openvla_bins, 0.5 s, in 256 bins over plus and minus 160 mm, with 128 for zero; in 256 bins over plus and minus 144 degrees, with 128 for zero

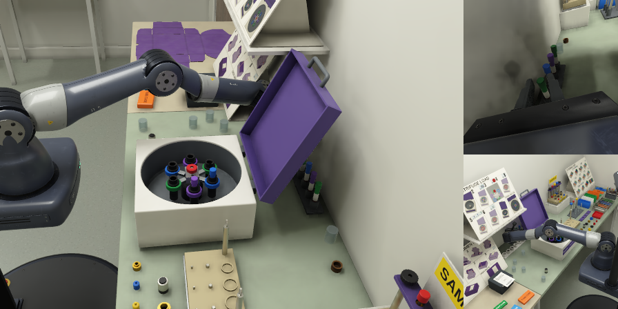R 197 -6 1175, 49 77 -41, -84 29 -45, 28. Base. Camera 792, 6 -79 -61

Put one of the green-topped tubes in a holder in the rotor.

130 130 127 128 128 128 64 128 128 128
